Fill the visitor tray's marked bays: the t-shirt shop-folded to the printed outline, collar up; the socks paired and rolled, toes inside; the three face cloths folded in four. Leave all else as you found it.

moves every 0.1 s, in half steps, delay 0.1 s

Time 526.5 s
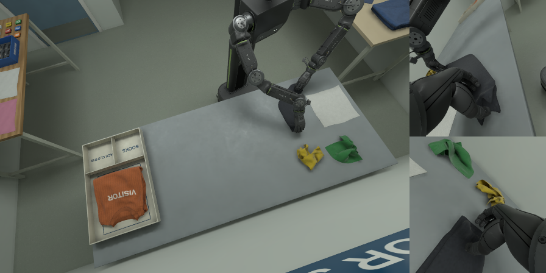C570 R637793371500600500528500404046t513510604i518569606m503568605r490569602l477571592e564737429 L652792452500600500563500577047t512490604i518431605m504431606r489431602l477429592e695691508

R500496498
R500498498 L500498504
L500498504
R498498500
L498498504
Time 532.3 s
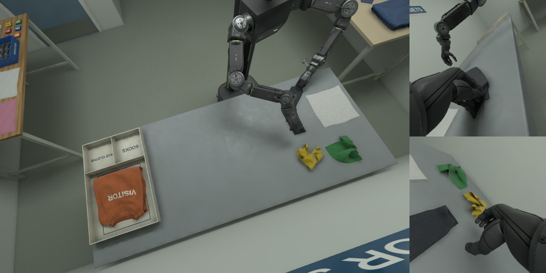C570 R619772367506599491554489417046t513511604i518569606m503568605r490569602l477571592e534731421 L652794452478594473559535573000t512452602i518457606m503463604r489462603l477460592e702709526

Lt509474479m501505497
Lt509476480
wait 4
R486496505500494500500 L498496502502500498500
R473492511502488500500 L498494502
R458490518502482502500 L498490500504500496500
R448490525502476502500 L496488500504500496500
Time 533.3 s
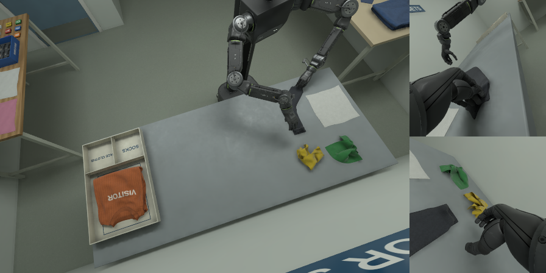C570 R616772368506599492558490419046t513511604i518569606m503568605r490569602l477571592e532731421 L652794452479594474560533573000t511444598i518459605m504468601r489462603l477460592e702709526

R441490530502470502500 L496484500506500495500
R435490533502466502500 L496484500506500495500
R435490535502466502500 L496484498508500495500
R439494538504464502500 L496484498507500493500
R446498540504464504500e443474512 L496482496509500493500t502519507i500498501m499490504r500496500l500496500
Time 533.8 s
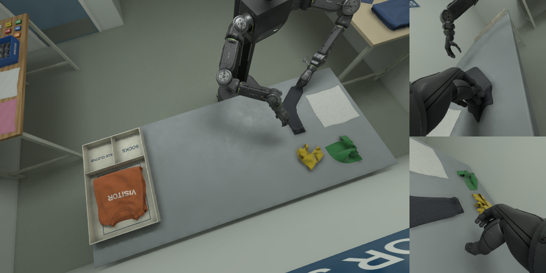C570 R603770374506600494575492434046t513511604i518569606m503568605r490569602l477571592e516728423 L651791452482596479561528574000t511444598i518459605m504468601r489462603l477460592e702705525

R452500541505464506500 L494482497511500491500t501519508i501498500
R454502541505466506500 L493482495513500489500m499491503
R456506541505466508500 L493484495513500489500t500513505i501502497r500498500
R462508540505468506500 L491484495513500489500t499514505i500499498m498492503
R467508537505470506500 L491486495511500491500
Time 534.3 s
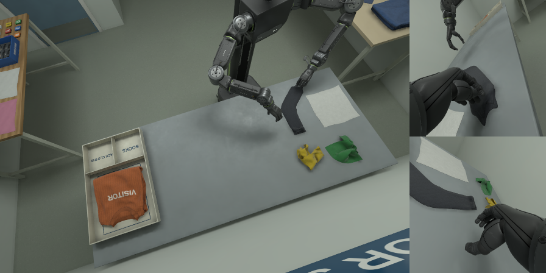C570 R594771382503600498588496453046t513511604i518569606m503568605r490569602l477571592e504723426 L651788451488598486562518576000t512450601i519458604m504465602r489458603l477456592e700698519

R475506533502474504500 L493488495509500491500i501498501
R482506526502480504500 L496490496507500493500t499511504i501499501
R492504517 L498494498m499494503
Lt498512504
Li501498501
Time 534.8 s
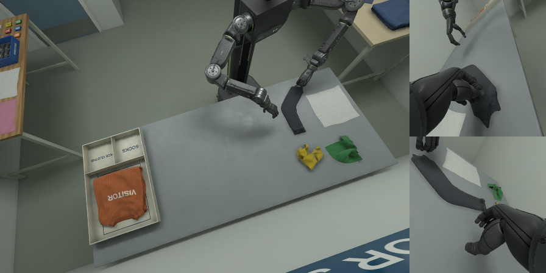C570 R588772388500600500595500470046t513511604i518569606m503568605r490569602l477571592e500722428 L650785450494600493563509577000t512451601i520459603m503464602r489458602l477456592e697691514

hold
Lt497511503m499494502
Li501498501
hold
Lt497510504i501499501
R500498504 Lt497508502i501500500m499496502
hold
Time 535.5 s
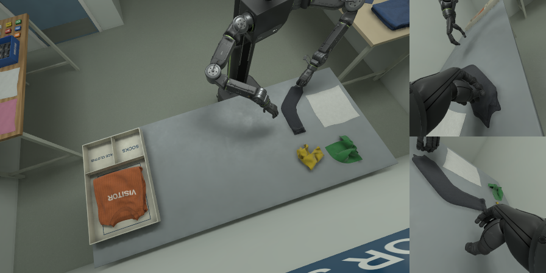C570 R588772388500600500595500470046t513511604i518569606m503568605r490569602l477571592e500722428 L650785450494600493563509577000t512452602i521458604m503463601r489458602l477456592e697691513

Lt496510503i501498501m500495503
Lt496507503i501499501m500496503
hold
Lt496507502m499496502
Lt495511503i500498500m499495502
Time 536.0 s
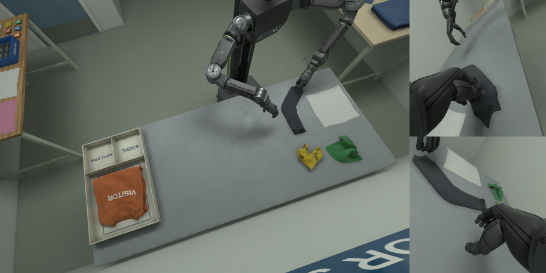C570 R588772388500600500595500470046t513511604i518569606m503568605r490569602l477571592e500722428 L650785450494600493563509577000t513452602i522459604m504463602r489458602l477456592e697691513

hold
hold
Lt496509503i500499501
hold
hold
Lt496510503
hold
hold
Li501499500
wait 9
Lt496509502
hold
Li500499500
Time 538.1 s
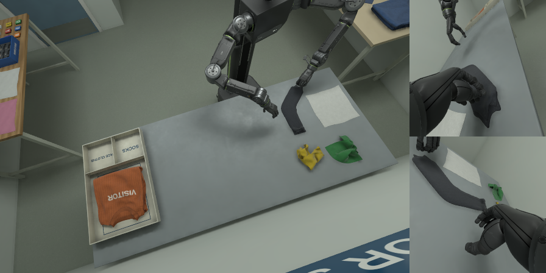C570 R588772388500600500595500470046t513511604i518569606m503568605r490569602l477571592e500722428 L650785450494600493563509577000t513454602i522458604m503463601r489458602l477456592e697691513

Lt496505502i500501500m500497502
L500498502t496510503i501498501m499492503r500496500l499496501
L502498500498498502500t495521504i501488502m498483504r500489500l499488501
L502500500496494502500t496527503i501480501m499479503r500480501l500481500
L504500500494492505500t496530502i501480500m499478502r500485500l501483500
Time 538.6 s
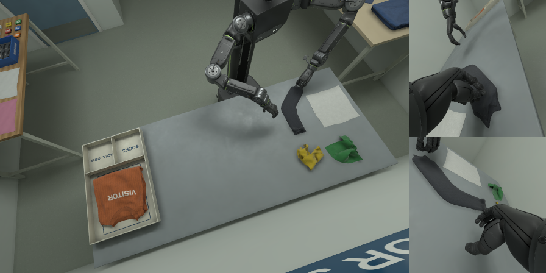C570 R588772388500600500595500470046t513511604i518569606m503568605r490569602l477571592e500722428 L650785450494600493563509577000t513456603i523456605m503459602r489454602l476452592e697691513

L506502499494492505500i500487499m501486500l501489499
L506502499492492505500t501509499i499494499r500494499l501494499
L506502499492492505500i498498500m501497501
L506504501492490505500t502501500
L504504504492490505500i497500501
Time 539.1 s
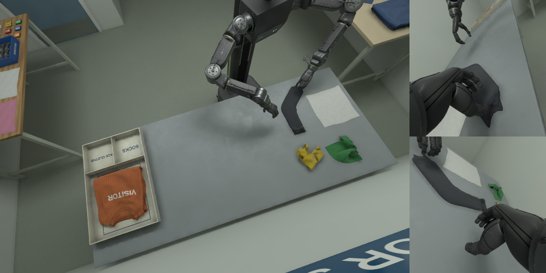C570 R588772388500600500595500470046t513511604i518569606m503568605r490569602l477571592e500722428 L651786449491599488558515580037t510485605i522436605m503436604r489436602l477434592e700699520

L504506504492490505500t501500500i497500500
L504508504492492505500t501500500
L502512504492496505500t501500500
L502516504492498505500t501500500i499500500
L500518504t501500500
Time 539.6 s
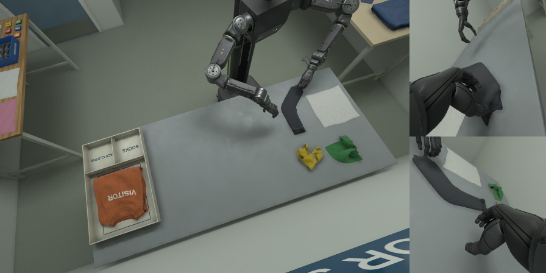C570 R588772388500600500595500470046t513511604i518569606m503568605r490569602l477571592e500722428 L652787449489598482552521583037t511486605i519436605m503436605r489435602l477433591e702708528

L500514504496500502500
hold
hold
hold
hold
hold
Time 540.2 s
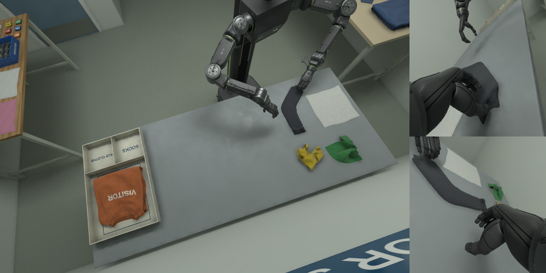C570 R588772388500600500595500470046t513511604i518569606m503568605r490569602l477571592e500722428 L652790449487597480551524582037t512486605i518436605m503436605r489435602l477433591e702712530

hold
L498504502
L498510502
L498516502
L500518502
L500518502
L500516502
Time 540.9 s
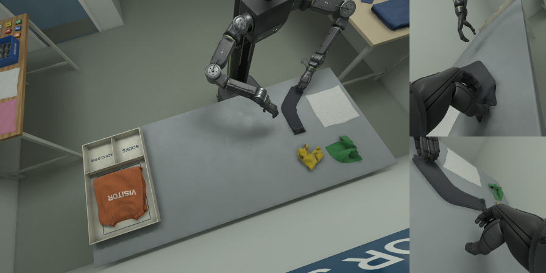C570 R588772388500600500595500470046t513511604i518569606m503568605r490569602l477571592e500722428 L652793449487597480551524582037t512486605i518436605m503436605r489435602l477433591e702713529

L498510502
Lt501500500
hold
Lt502501500
hold
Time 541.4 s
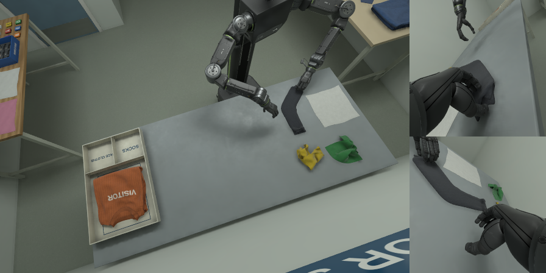C570 R588772389500600500595500470046t513511604i518569606m503568605r490569602l477571592e500722428 L652793449487597480551523583036t511485604i518436605m503436605r489435602l477433591e702714529

hold
L498506498506500495500t502501501
L498506496513500493500
L498506496513500493500t502502501
L498504500
L498504502t502501500
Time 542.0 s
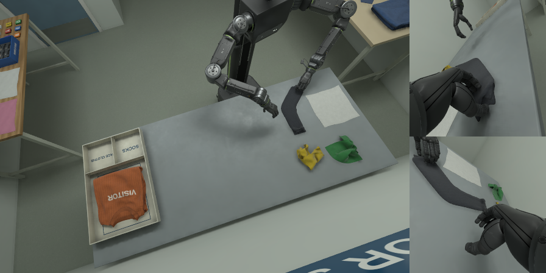C570 R588772388500600500595500470046t513511604i518569606m503568605r490569602l477571592e500722428 L652794449491599486552517584037t512485604i518436605m503436605r489435602l477433591e701711525

R500498502
hold
Lt501498500i500502500m500502500r500503500l500504500
L498502500496500502500t501496500i500504500m500504500r500505500l500506500
L496502498494498503500t500496500i500504500r500505500l500506500
